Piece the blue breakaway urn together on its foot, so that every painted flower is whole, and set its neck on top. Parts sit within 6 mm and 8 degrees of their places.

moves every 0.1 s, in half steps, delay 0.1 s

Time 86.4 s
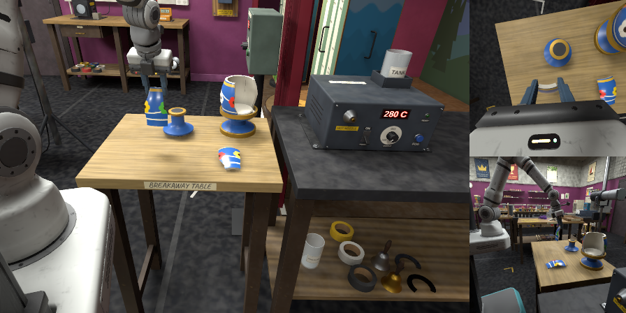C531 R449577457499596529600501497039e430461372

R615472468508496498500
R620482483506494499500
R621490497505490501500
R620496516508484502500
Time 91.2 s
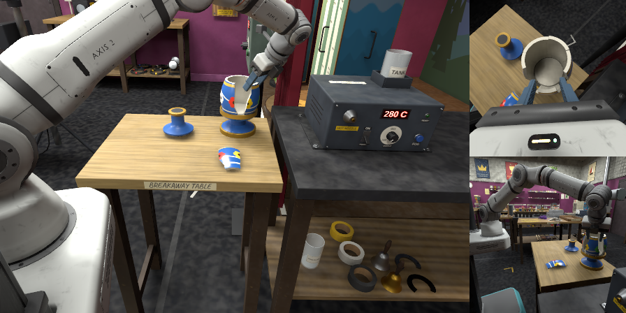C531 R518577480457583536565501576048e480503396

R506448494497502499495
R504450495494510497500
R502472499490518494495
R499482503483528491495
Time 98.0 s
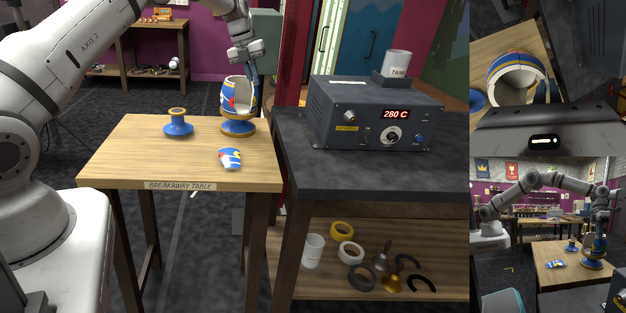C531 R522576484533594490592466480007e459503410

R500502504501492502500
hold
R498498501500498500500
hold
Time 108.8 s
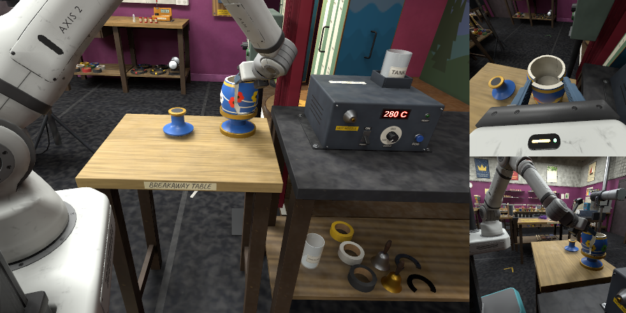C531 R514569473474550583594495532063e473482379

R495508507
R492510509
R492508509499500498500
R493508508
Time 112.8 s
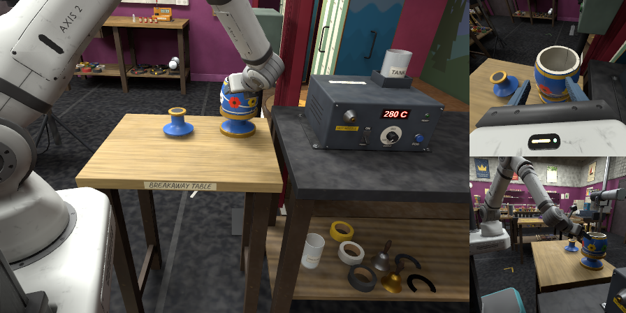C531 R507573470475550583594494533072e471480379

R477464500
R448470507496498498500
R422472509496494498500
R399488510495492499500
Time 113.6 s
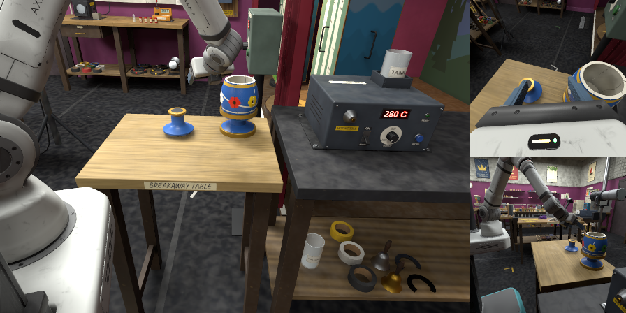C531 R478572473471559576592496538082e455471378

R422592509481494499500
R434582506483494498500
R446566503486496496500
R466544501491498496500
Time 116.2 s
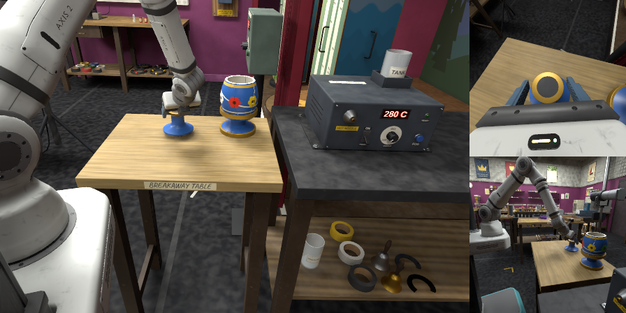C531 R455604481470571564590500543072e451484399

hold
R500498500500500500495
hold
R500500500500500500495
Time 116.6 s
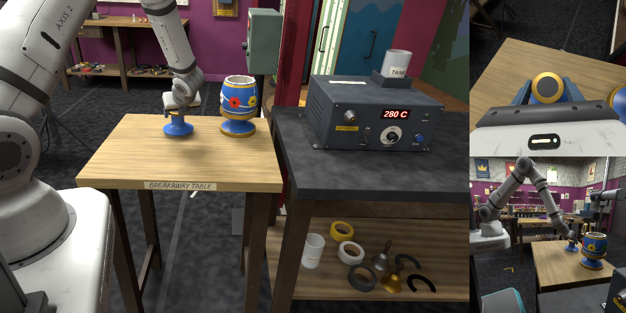C531 R455604482470571564590500543063e451484399

R500500500
R500500500500500500495
hold
R500500500500500500495
R500500500500500500504
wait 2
R500490500
R500478500
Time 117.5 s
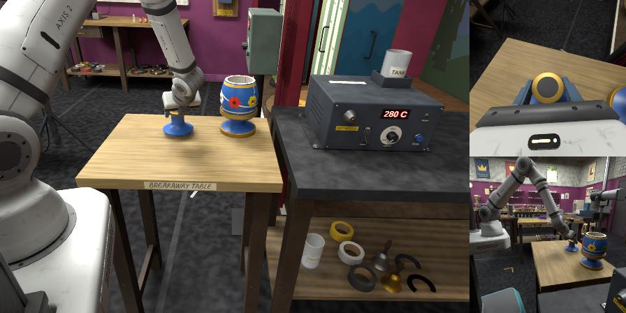C531 R455603482470571564590500543059e451484399

R500450500500502500500
R502424499500504500500
R502398499500508500500
R504386500501510502500
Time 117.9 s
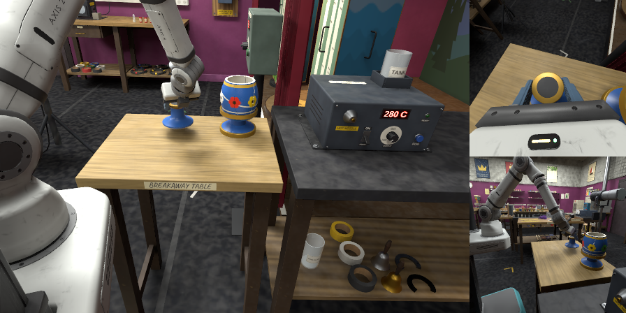C531 R455594482471571564591500541059e448478394

R513380502501510502500
R526384505503508501500
R549392509502508499500
R569404511502506499500
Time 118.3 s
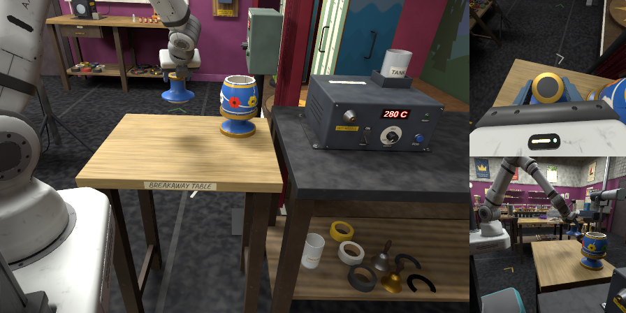C531 R458570482475571566594500535059e442468381

R587424514502508499500
R601446515500510500500
R614470517500514500500
R619486518500516500500
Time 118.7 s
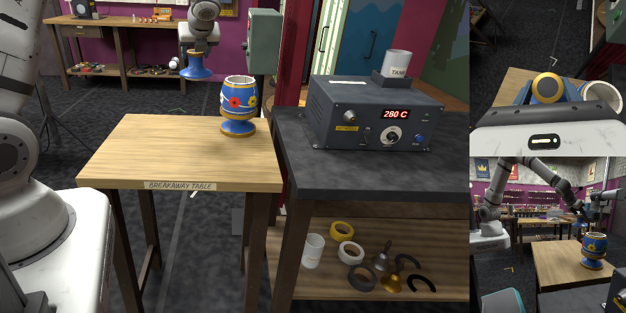C531 R475554485479570568596500529059e445467377

R614498517500516500500
R601502515500514500500
R580506511502510499500
R561506509
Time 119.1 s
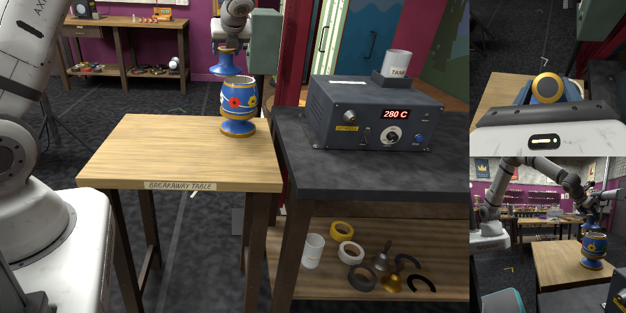C531 R499553489486571569598500519059e455473382

R537504504500502500500
R520504502
R508500502
hold
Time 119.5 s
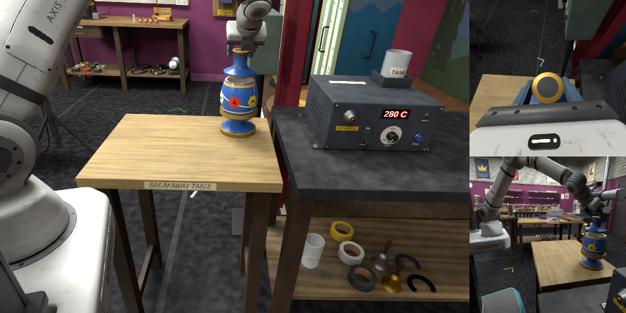C531 R508554490488571570599500517059e460477384

hold
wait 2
R499504498
R499510498
R500514500
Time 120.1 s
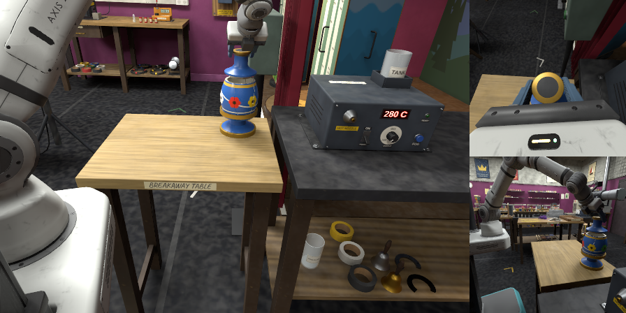C531 R508555490488571570599500517059e460477384

R500514500
R499514498
R499514498
R500510500
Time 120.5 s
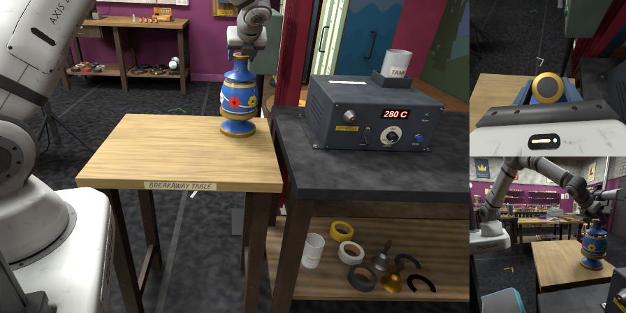C531 R508558490488571570599500517059e461478385

R500508500
hold
hold
hold
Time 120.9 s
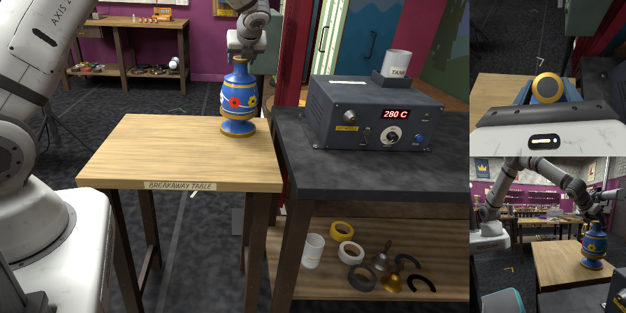C531 R508560490488571570599500517059e462478385

hold
hold
R500500500502500499521
hold
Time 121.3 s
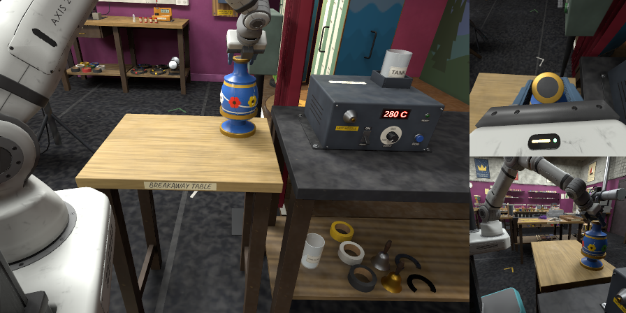C531 R508560490488571570599500517059e461478385

hold
hold
hold
hold
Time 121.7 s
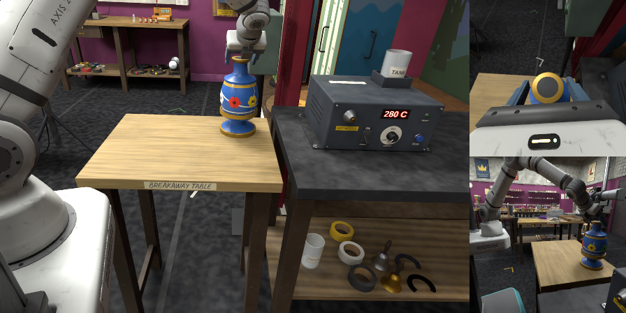C531 R508560490489570570599499517080e461478385

R501496497
R502492492
R502484480
R506474466
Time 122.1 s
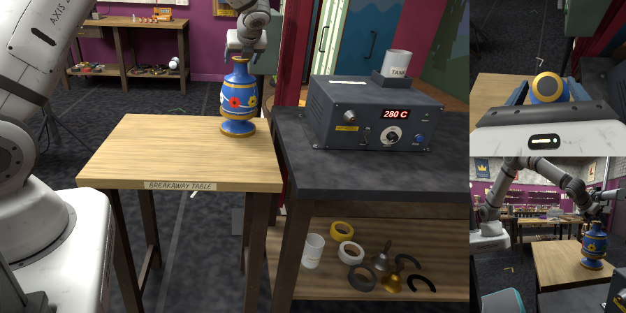C531 R508559489489570570599499517080e461478385

R509462451
R511456436
R512456428
R512460428
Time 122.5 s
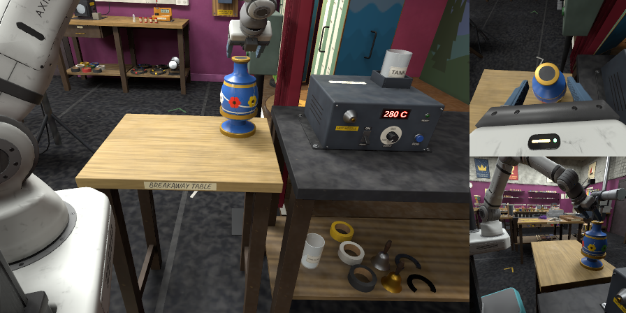C531 R511550476489570571599499517080e458471375

R510470441
R506480459
R504488479
R502496492
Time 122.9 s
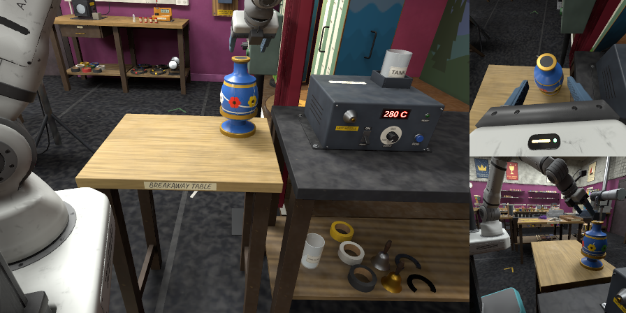C531 R512545467489570571599499517080e457467369

hold
hold
hold
hold
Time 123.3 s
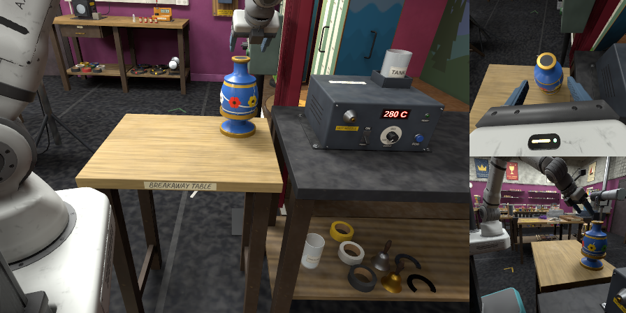C531 R512545466488570570599500517080e456467368

hold
hold
hold
hold
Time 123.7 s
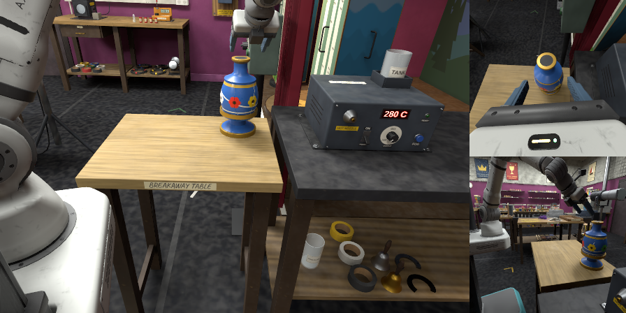C531 R512545467488570570599500517080e456467368

done
